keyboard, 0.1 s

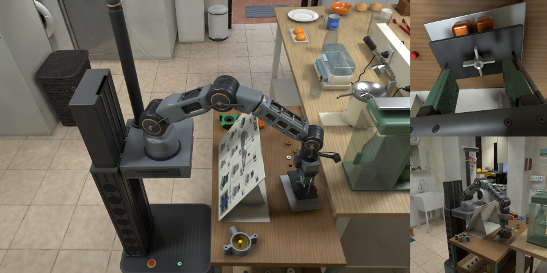R 339 970 800, 1 100 -1, 10 -1 -100, 62. Base. Camera 1964, -3 69 73, 100 4 0

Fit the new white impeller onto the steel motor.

> r14
